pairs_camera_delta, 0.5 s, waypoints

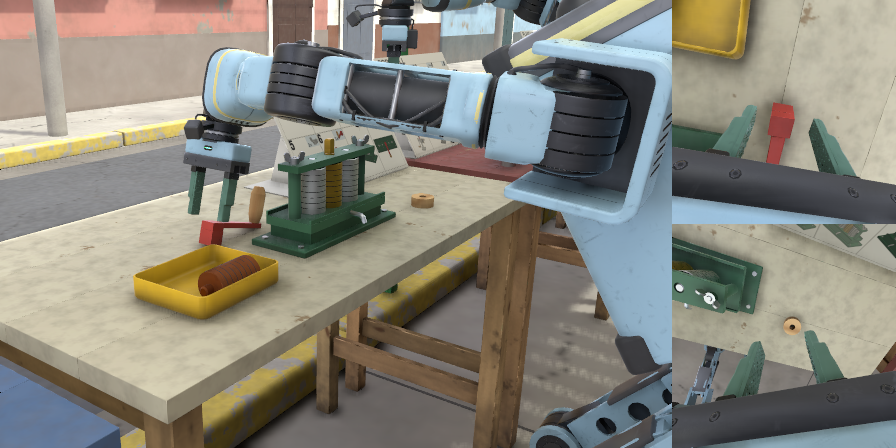R 115 -277 1379, -1 95 30, 9 -30 95, 46. L -218 -22 1171, -17 98 9, -82 -19 54, 60. Base. Camera 1201, 1 -95 -30

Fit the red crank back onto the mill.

R: position x=+0 y=+0 z=+0 | L: position x=+0 y=+45 z=+14 rotation rx=+0.0 ry=-1.5 rz=-0.4
